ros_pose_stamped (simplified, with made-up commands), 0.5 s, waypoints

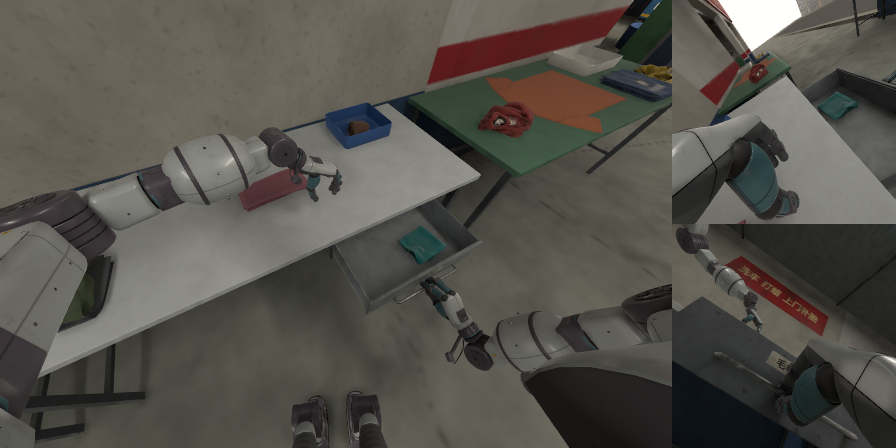R 417 -369 679, 85 34 -41, 38 15 91, 0, tips 22 51 152, 30 64 154, 6 62 153. L 709 -22 902, 0 -1 -100, -43 90 -2, 51, tips 22 -22 153, 30 -94 154, 6 -94 155. Base. Head -6 54. Camera 156 -7 1486, 58 -6 -81, -10 -100 0
right_pose: {position: {x: 0.4174, y: -0.3694, z: 0.6788}, orientation: {x: 0.471, y: 0.695, z: 0.451, w: 0.303}}
right_gripper: {position: 0.0000}
right_thumb: {thumb_x: 0.0217, thumb_y: 0.0512, thumb_z: 0.1517}
right_index: {index_x: 0.0302, index_y: 0.0637, index_z: 0.1541}
right_middle: {middle_x: 0.0064, middle_y: 0.0621, middle_z: 0.1526}
left_pose: {position: {x: 0.7092, y: -0.0218, z: 0.9023}, orientation: {x: -0.220, y: 0.975, z: -0.008, w: 0.001}}
left_gripper: {position: 0.0507}
left_thumb: {thumb_x: 0.0216, thumb_y: -0.0225, thumb_z: 0.1534}
left_index: {index_x: 0.0299, index_y: -0.0936, index_z: 0.1544}
left_middle: {middle_x: 0.0058, middle_y: -0.0936, middle_z: 0.1546}
base: {forward: 0.0000, left: 0.0000, turn_left: 0.000}
head: {pan: -0.100, tilt: 0.951}

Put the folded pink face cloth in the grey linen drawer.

right_pose: {position: {x: 0.4167, y: -0.3704, z: 0.6800}, orientation: {x: 0.470, y: 0.696, z: 0.450, w: 0.304}}
right_thumb: {thumb_x: 0.0278, thumb_y: 0.0831, thumb_z: 0.1366}
right_index: {index_x: 0.0286, index_y: 0.0408, index_z: 0.1434}
right_middle: {middle_x: 0.0067, middle_y: 0.0572, middle_z: 0.1500}
left_pose: {position: {x: 0.8243, y: 0.1425, z: 0.8891}, orientation: {x: -0.225, y: 0.974, z: -0.006, w: 0.004}}
left_gripper: {position: 0.0510}
left_thumb: {thumb_x: 0.0215, thumb_y: -0.0226, thumb_z: 0.1534}
left_index: {index_x: 0.0299, index_y: -0.0935, index_z: 0.1545}
left_middle: {middle_x: 0.0058, middle_y: -0.0935, middle_z: 0.1547}
base: {forward: 0.0001, left: 0.0000, turn_left: 0.000}
head: {pan: -0.097, tilt: 0.949}
